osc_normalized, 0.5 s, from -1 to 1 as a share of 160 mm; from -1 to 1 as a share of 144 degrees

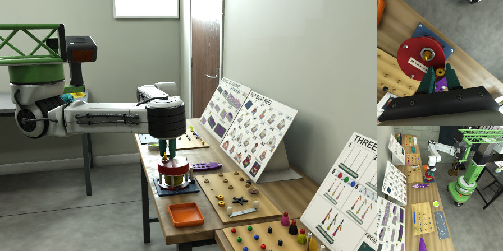R 731 108 110, 0 0 -100, -64 77 0, 29. Base. Camera 372 -1070 564, 34 90 -27, 94 -35 -1

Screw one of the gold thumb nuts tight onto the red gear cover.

[0.000, -0.001, 0.003, -0.001, -0.001, 0.421, 0.39, 0.000, 0.000, 0.000]
